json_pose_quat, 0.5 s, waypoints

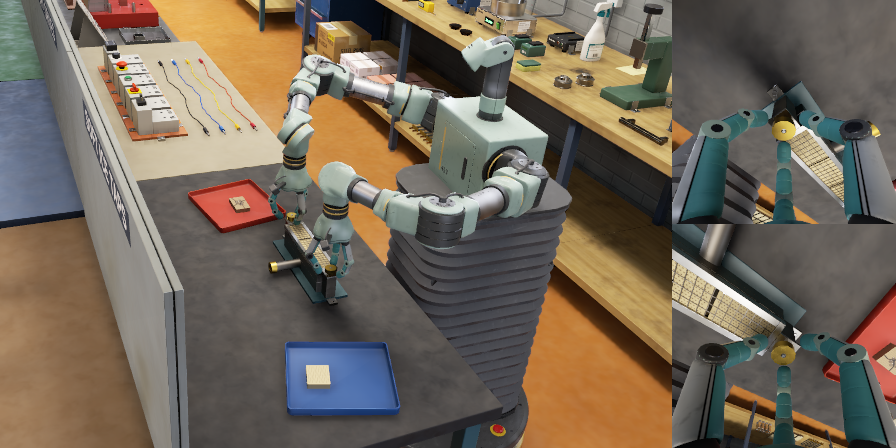R 505 -125 89, 0 -1 -100, 16 -99 1, 43, tips 0 -29 147, 26 15 147, -25 15 146. L 491 138 90, 0 0 -100, 100 -7 0, 42, tips 0 29 146, 25 -15 147, -25 -14 147. Base. Camera 1085 1528 1109, -34 -79 -51, -93 35 7
{"right": {"position": [0.505, -0.125, 0.089], "rotation": [0.003, 0.997, 0.078, -0.002], "gripper": 0.043, "thumb": [0.000, -0.029, 0.147], "index": [0.026, 0.015, 0.147], "middle": [-0.025, 0.015, 0.146]}, "left": {"position": [0.491, 0.138, 0.090], "rotation": [0.000, -0.732, -0.681, 0.000], "gripper": 0.042, "thumb": [0.000, 0.029, 0.146], "index": [0.025, -0.015, 0.147], "middle": [-0.025, -0.014, 0.147]}, "base": [0.000, 0.000, 0.000]}

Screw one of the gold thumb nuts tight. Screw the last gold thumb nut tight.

{"right": {"position": [0.505, -0.124, 0.089], "rotation": [0.000, 0.882, 0.472, -0.002], "gripper": 0.029, "thumb": [0.000, -0.023, 0.147], "index": [0.021, 0.012, 0.147], "middle": [-0.019, 0.010, 0.147]}, "left": {"position": [0.490, 0.138, 0.091], "rotation": [-0.003, -0.393, -0.920, -0.001], "gripper": 0.033, "thumb": [0.000, 0.025, 0.146], "index": [0.021, -0.012, 0.147], "middle": [-0.021, -0.012, 0.147]}, "base": [0.000, 0.000, -0.001]}
